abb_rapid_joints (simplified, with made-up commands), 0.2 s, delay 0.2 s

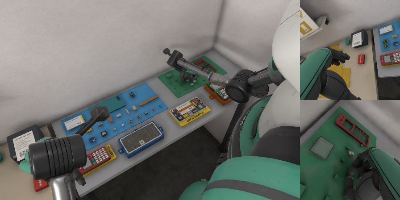R joints 25 14 6 61 -25 -95 105, 439 -470 1, 0 0 -100, -45 -89 0, 0, tips 17 35 106, 19 56 108, 6 43 67, -10 40 60, -21 40 54. L joints 19 52 0 134 49 -99 34, 415 274 340, 0 0 -100, -100 0 0, 96, tips 15 12 123, 21 -106 124, 4 -106 125, -12 -107 122, -28 -104 102. Torso joints 342. Base. Camera 116 328 812, 39 -53 -75, -83 -56 -3
T_ROB_R: MoveAbsJ [24.9,14.5,5.9,60.6,-24.5,-95.1,104.7], v10, fine, tool0;
T_ROB_R: g_MoveTo 0.0;
T_ROB_R: Set_thumb [17.1,35.1,106.1];
T_ROB_R: Set_index [19.1,55.7,107.9];
T_ROB_R: Set_middle [6.2,43.5,67.0];
T_ROB_R: Set_ring [-9.7,40.5,59.6];
T_ROB_R: Set_little [-20.7,39.8,53.7];
T_ROB_L: MoveAbsJ [19.3,52.3,0.0,134.0,48.8,-98.9,33.8], v10, fine, tool0;
T_ROB_L: g_MoveTo 96.0;
T_ROB_L: Set_thumb [15.1,12.0,123.1];
T_ROB_L: Set_index [21.1,-105.7,124.2];
T_ROB_L: Set_middle [4.0,-106.2,125.3];
T_ROB_L: Set_ring [-12.5,-106.9,121.5];
T_ROB_L: Set_little [-28.1,-104.4,102.2];
Set_torso [341.7];
Set_base [0.0,0.0,0.0];

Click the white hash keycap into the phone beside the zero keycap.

T_ROB_R: MoveAbsJ [15.7,16.3,6.4,77.7,-22.5,-98.7,95.9], v400, fine, tool0;
T_ROB_R: Set_thumb [17.7,40.2,103.7];
T_ROB_R: Set_index [19.8,51.3,105.6];
T_ROB_R: Set_middle [6.2,43.5,64.0];
T_ROB_R: Set_ring [-9.7,41.5,56.6];
T_ROB_R: Set_little [-20.7,39.8,51.7];
T_ROB_L: MoveAbsJ [19.2,52.3,0.1,134.2,48.8,-98.9,33.9], v10, fine, tool0;
